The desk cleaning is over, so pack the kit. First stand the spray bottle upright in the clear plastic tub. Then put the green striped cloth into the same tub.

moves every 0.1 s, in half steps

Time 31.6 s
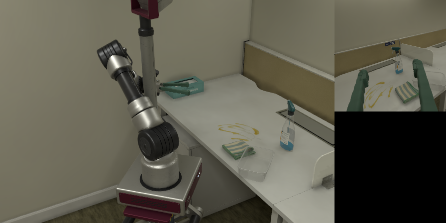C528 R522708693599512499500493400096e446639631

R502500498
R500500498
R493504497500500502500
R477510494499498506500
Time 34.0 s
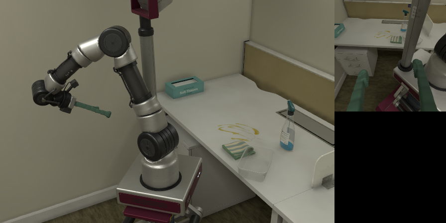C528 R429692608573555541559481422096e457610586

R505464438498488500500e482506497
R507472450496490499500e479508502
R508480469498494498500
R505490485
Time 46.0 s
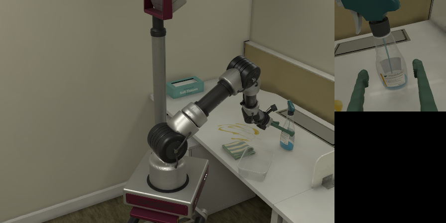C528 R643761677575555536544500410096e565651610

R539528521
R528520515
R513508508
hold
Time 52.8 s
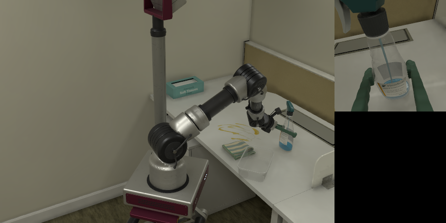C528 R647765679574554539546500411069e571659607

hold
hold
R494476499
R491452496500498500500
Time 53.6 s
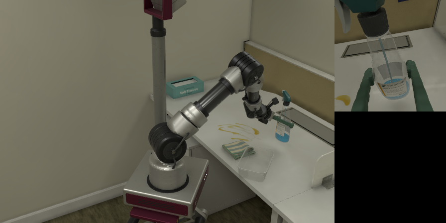C528 R638747672571554544553500415069e564643597

R426452452500482500500e486452424
R418466446500480500500e491462417
R415482443500480500500
R413494443500478502500
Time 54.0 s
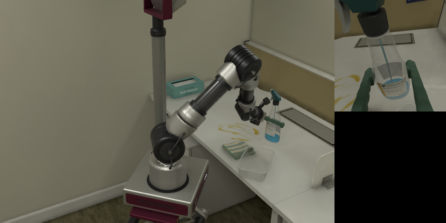C528 R621740660564554554565500424069e558631583

R415504445500478502500
R420512450500482500500
R440520464502488500500
R459524478
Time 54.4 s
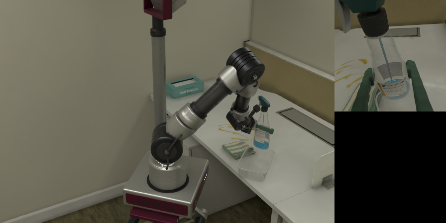C528 R607743650558554561572500431069e558630571

R479518490500498502500
hold
hold
hold
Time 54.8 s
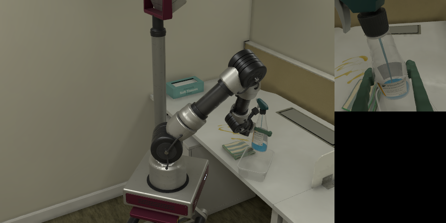C528 R606745650557555561573500432069e560631570

R498516502
R498534502e542544492
R500554502e556562494
R497562504e562572495
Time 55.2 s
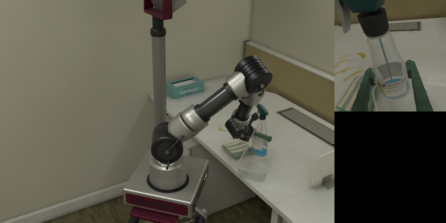C528 R606754650557555561573500432069e566637572

R496560501e556570492
R496550501e544562492
R498534502e531546487
R498520502e519528485
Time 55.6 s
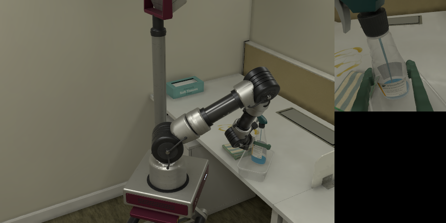C528 R606764650557555561573500431069e574649573

hold
R496504501500500500500
hold
hold
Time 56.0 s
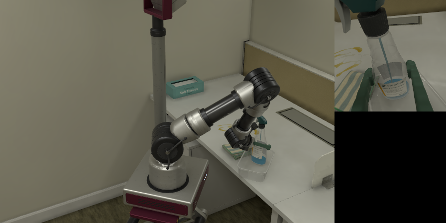C528 R606764650558554561573500432069e575650574

R498498500500500500500
hold
hold
hold
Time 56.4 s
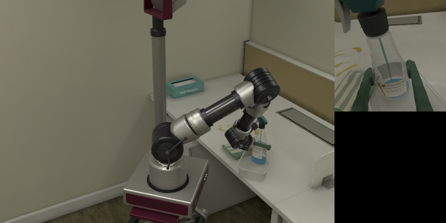C528 R606764650558554561573500432069e575650573

R496500501500500500527
hold
hold
R497498504
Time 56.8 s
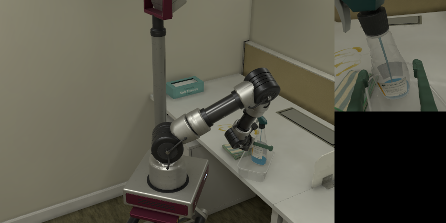C528 R606764649558554561573500432096e575650573

hold
hold
R482500487497502504500
R464502473495506507500
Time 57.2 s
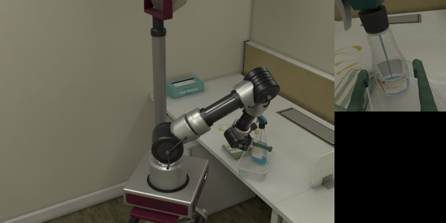C528 R604764647557556560572500431096e574649573

R449500470492514509500
R439498480492522509500
R435498512493528507500e483492570
R439500544495532503500e481504600
